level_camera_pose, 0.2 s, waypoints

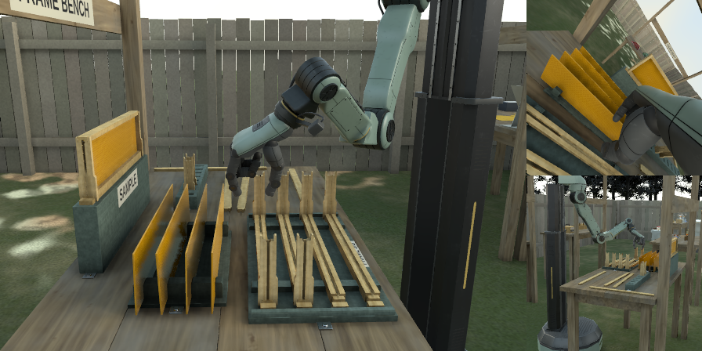R -19 274 928, -1 97 24, -100 0 -2, 30, tips 19 22 148, 20 91 150, 8 52 89, -13 48 80. Base. Camera 440, 0 26 97, 100 0 0
R495569482499597524400500498030t500500500i500500500m500500500r500500500 B500500500

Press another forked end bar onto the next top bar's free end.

R490569494499597524400500497030t499500500
